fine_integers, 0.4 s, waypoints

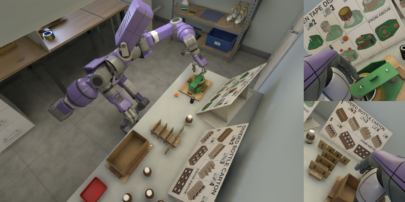R 410 -305 238, 0 0 -100, 100 0 0, 96, tips 15 -12 123, 21 106 124, 4 106 125, -13 107 122. L 527 273 124, -1 0 -100, -100 0 1, 32, tips 15 -23 124, 24 -71 125, 6 -70 125, -10 -40 66. Base. Camera 794 -569 935, -38 46 -81, 80 60 -3
40960,-30536,23773,22218,22204,-18,9600,1498,-1204,12306,2110,10565,12424,396,10633,12532,-1253,10668,12163,52734,27316,12439,22146,-22198,-106,3241,1518,-2290,12412,2369,-7058,12500,633,-7005,12542,-988,-3994,6560,0,0,0

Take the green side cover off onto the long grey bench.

40962,-30526,23777,22221,22211,-4,9600,1492,-1200,12307,2113,10562,12425,393,10631,12533,-1256,10666,12164,54701,23687,12404,22143,-22222,-42,3226,1448,-2358,12412,2366,-7063,12497,631,-6958,12537,-992,-4076,6486,-2,-2,0
